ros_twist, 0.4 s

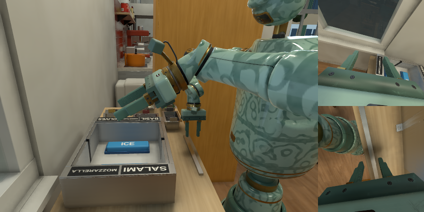R 299 -128 94, -3 17 -98, 98 19 0, 43. L 509 320 384, 85 17 -50, 20 -98 1, 72. Base. Camera 388 729 541, 9 -94 -34, -99 -10 2

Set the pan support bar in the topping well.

right_twist: {linear: {x: 0.014, y: -0.049, z: -0.128}, angular: {x: 0.02, y: 0.01, z: -0.02}}
right_gripper: {position: 0.043}
left_twist: {linear: {x: 0.000, y: 0.000, z: 0.000}, angular: {x: 0.00, y: 0.00, z: 0.00}}
left_gripper: {position: 0.072}
cmd_vel: {linear: {x: 0.000, y: 0.000}, angular: {z: 0.000}}
